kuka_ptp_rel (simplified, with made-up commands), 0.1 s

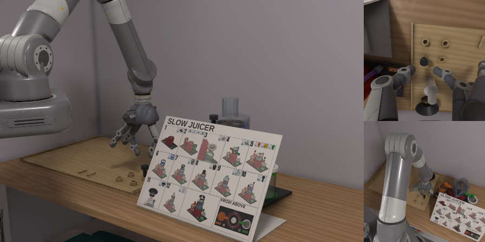R joints -48 43 -13 117 17 26 -116, 434 280 116, 0 0 -100, -58 81 0, 43, tips 0 -34 175, 30 125 157, 0 32 178, -30 121 160. Torso joints 978. Base. Camera 63 -1300 595, 30 93 -22, 95 -31 -2

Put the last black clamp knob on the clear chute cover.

PTP_REL {A1 0.42, A2 0.63, A3 0.44, A4 -0.09, A5 0.26, A6 -0.72, A7 0.01}
GRIP(42.9)
SET_ring({ring_x 0.0, ring_y -1.6, ring_z 1.5})
